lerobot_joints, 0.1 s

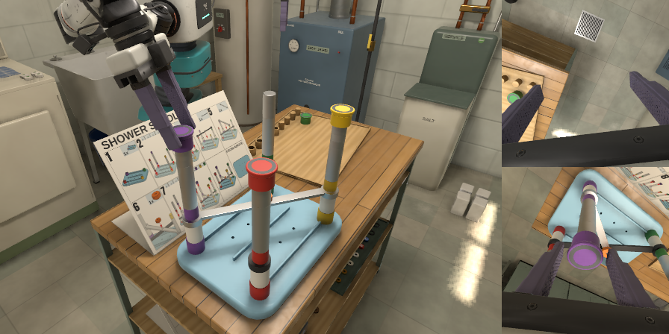R joints 56 103 -39 59 99 -94 -36, 295 -753 338, 34 -2 -94, 6 100 0, 63. L joints -30 130 41 104 124 -86 36, 420 308 341, 0 0 -100, 0 100 0, 128. Torso joints 393. Base. Camera 504 -1269 618, -12 82 -55, 99 15 0
{"right_j1.pos": 56.2, "right_j2.pos": 103.4, "right_j3.pos": -38.9, "right_j4.pos": 58.9, "right_j5.pos": 99.2, "right_j6.pos": -93.6, "right_j7.pos": -36.0, "right_grip.pos": 49, "left_j1.pos": -30.1, "left_j2.pos": 129.7, "left_j3.pos": 41.0, "left_j4.pos": 103.5, "left_j5.pos": 123.5, "left_j6.pos": -85.8, "left_j7.pos": 36.2, "left_grip.pos": 100, "t1.pos": 393.2, "forward.pos": 0.0, "left.pos": 0.0, "turn_left.pos": 0.0}

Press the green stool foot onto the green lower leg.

{"right_j1.pos": 54.6, "right_j2.pos": 103.6, "right_j3.pos": -32.3, "right_j4.pos": 58.6, "right_j5.pos": 96.8, "right_j6.pos": -98.0, "right_j7.pos": -35.5, "right_grip.pos": 56, "left_j1.pos": -30.1, "left_j2.pos": 129.7, "left_j3.pos": 41.0, "left_j4.pos": 103.6, "left_j5.pos": 123.5, "left_j6.pos": -85.8, "left_j7.pos": 36.2, "left_grip.pos": 100, "t1.pos": 393.2, "forward.pos": 0.1, "left.pos": 0.0, "turn_left.pos": 0.0}
